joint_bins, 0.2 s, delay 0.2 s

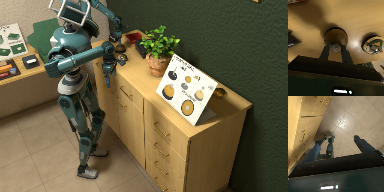R joints 141 62 -122 106 -65 98 -140, 399 -318 281, 0 0 -100, 0 -100 0, 110. L joints 35 127 -70 123 -76 51 15, 198 519 74, 1 0 -100, 31 -95 1, 34. Torso joints 495. Base. Camera 891 -1623 1223, -18 77 -61, 98 21 -3

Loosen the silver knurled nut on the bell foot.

128 128 128 128 128 128 128 255 139 125 123 126 126 136 46 79 129 128 128 128
